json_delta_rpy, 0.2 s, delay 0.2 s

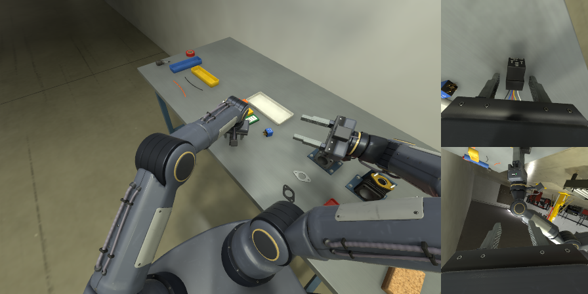R 253 -408 241, 84 54 -9, -53 76 -38, 54. L 472 -317 21, 25 -17 -95, 57 82 0, 59. Camera 38 -36 627, 54 -27 -80, -45 -89 0

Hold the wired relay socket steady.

{"left": {"position": {"x": -0.1, "y": -0.5, "z": 23.0}}}
